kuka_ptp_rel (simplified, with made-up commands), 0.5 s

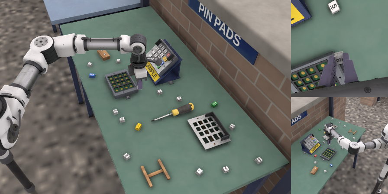R joints -70 98 89 85 -98 -90 -15, 753 264 65, 2 0 -100, 1 -100 0, 15. Torso joints 628. Base. Camera 572 -576 913, 16 66 -73, 97 -23 1

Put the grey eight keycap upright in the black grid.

PTP_REL {A1 -8.61, A2 -1.20, A3 -1.97, A4 3.08, A5 1.16, A6 -1.56, A7 52.78}
GRIP(10.1)
